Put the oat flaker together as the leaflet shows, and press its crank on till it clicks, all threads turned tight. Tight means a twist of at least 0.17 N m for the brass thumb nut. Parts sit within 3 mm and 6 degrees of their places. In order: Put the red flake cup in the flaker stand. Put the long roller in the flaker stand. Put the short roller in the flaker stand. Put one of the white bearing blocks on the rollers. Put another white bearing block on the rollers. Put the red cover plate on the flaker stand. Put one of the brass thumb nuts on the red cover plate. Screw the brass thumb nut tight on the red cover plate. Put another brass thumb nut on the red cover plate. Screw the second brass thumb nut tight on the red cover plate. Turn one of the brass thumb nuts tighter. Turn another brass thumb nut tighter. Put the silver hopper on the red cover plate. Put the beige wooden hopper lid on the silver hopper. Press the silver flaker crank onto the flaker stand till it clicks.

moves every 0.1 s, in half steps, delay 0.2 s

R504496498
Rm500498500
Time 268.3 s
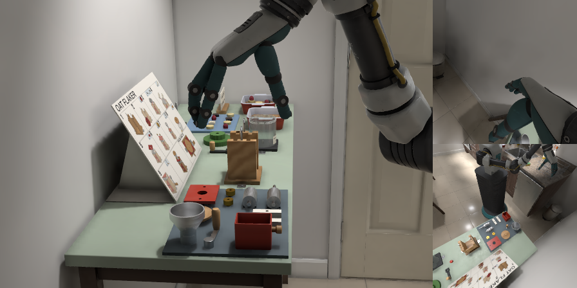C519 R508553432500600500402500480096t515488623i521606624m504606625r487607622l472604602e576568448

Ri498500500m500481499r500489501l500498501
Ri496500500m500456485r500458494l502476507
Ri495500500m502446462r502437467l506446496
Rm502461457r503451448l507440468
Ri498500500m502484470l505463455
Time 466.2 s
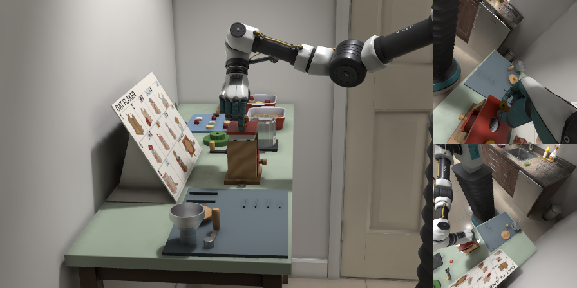C519 R515611617500600500486500401011t514529625i515568625m506543574r490540566l479539559e586569607

R503496497500534500500t501511497i501490497l501500497
R503496497500542500500i501491498m500500497r500500497l501500497
R503496497500542500500m500500497r500500497
R501496498500542500500t504510497m500500497r500500497l500500498
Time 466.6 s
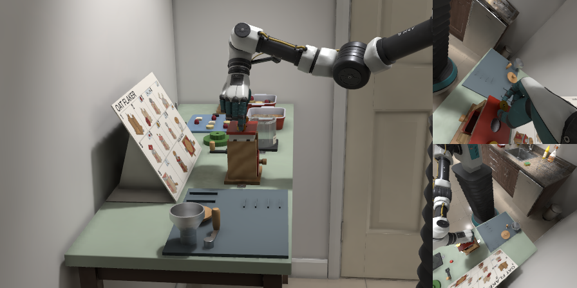C519 R515611617500600500475500403008t514531624i516565625m507544572r490540564l479539557e589572609

R501496498502542501500m500500497r500500497l500500498
R500496500502544501500
R499496502500538503500t501509498m500500497r500501497l500501498
R499496502499524502500
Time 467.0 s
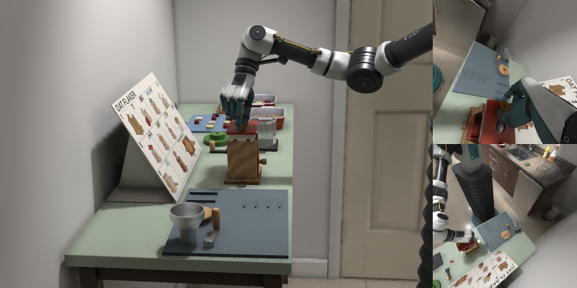C519 R515611616501600500449501414007t515532623i516564625m507544568r491540560l479539554e599576615

Rt502509498m500500497r499501498l500501498
hold
hold
Rt502506499i500495499m500501499r500501500l500501500
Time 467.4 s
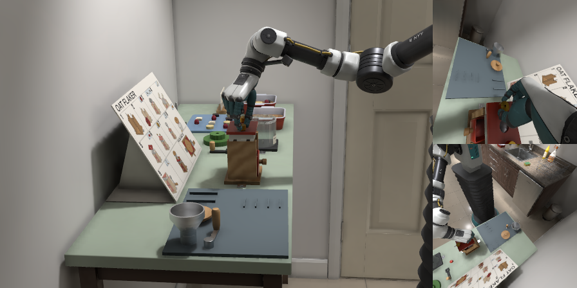C519 R516611616500600499435500424007t514532624i516564625m507544565r490541557l479540552e605577618

Rt500501500i500499500m500500501r501500500l500500501
Rt500499500i500502500
Rt500497500i500504500l500499500
R499498502t500497500r499500500
hold
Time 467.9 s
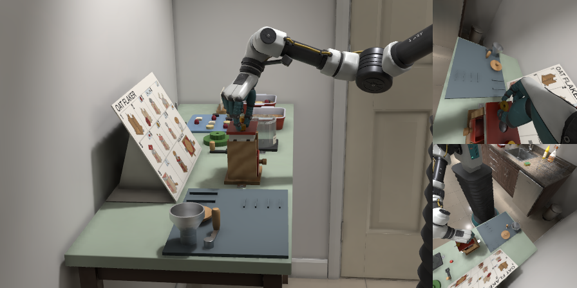C519 R515611617500600500435500424011t514530624i517567625m507544564r491541557l478540552e605577618

Rt500497500m500500501r500500501l501500501
Rt500496500i499500500m500500505r500499504
Ri499501500m500500506l501499505
Rt501497500m500500506r500500506
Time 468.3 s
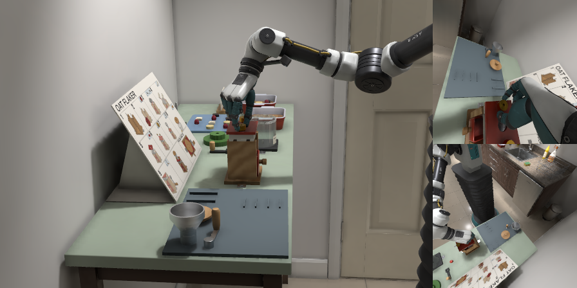C519 R515611617500600500435500424014t514527624i517568625m507544565r490541558l478540552e604577618

Ri499501500m500500505
Ri499501500m500500502r500501503l500500502
Rm500500502r500500502l500500502
hold
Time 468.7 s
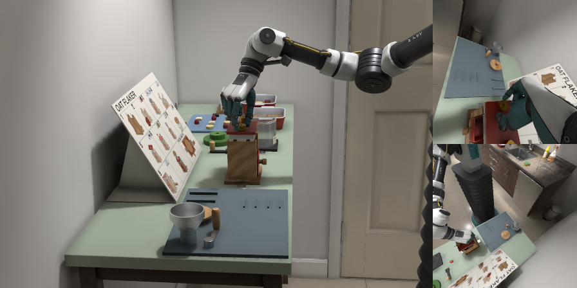C519 R515611617500600500435500424018t515524624i515570625m507543573r490540564l479539557e605577618

R503490497500506500500l500500502
R503482497500514500500l500500501
R501476498502520501500
R503472500502520501500
R505474518500518500500
